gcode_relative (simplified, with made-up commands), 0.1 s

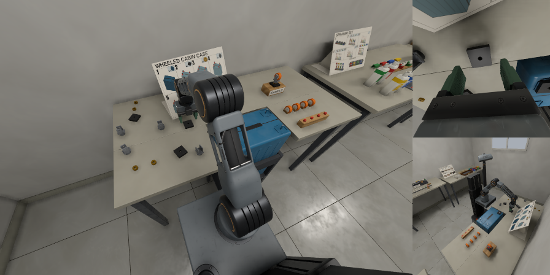R 571 15 61, 0 0 -100, -1 -100 0, 70. Base. Head -22 52. Camera 10 138 612, 57 -23 -79, -38 -93 0

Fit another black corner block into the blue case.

G91 G1 X0.3 Y0.6 Z-2.9
